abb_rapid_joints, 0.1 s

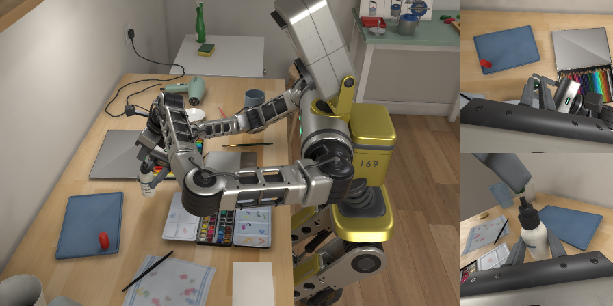R joints 42 22 -48 92 -112 37 -24, 548 47 101, 46 83 -31, 87 -49 0, 41. L joints 95 25 -82 92 72 -83 -126, 547 47 202, 47 -12 -88, -24 -97 0, 12. Torso joints 300. Base. Camera 202 998 944, 8 -80 -60, -99 -10 0
T_ROB_R: MoveAbsJ [41.9,22.0,-47.7,92.1,-111.6,36.6,-23.6], vmax, fine, tool0;
T_ROB_R: g_MoveTo 40.8;
T_ROB_L: MoveAbsJ [95.4,24.5,-81.9,92.2,72.1,-83.0,-126.3], vmax, fine, tool0;
T_ROB_L: g_MoveTo 11.8;
Set_torso [300.2];
Set_base [0.0,0.0,0.0];

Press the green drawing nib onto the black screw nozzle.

T_ROB_R: MoveAbsJ [41.9,22.0,-47.7,92.1,-111.6,36.5,-23.6], vmax, fine, tool0;
T_ROB_R: g_MoveTo 29.8;
T_ROB_L: MoveAbsJ [94.3,24.8,-82.5,92.8,71.0,-82.1,-125.7], vmax, fine, tool0;
T_ROB_L: g_MoveTo 7.1;
Set_base [-0.2,0.0,0.0];
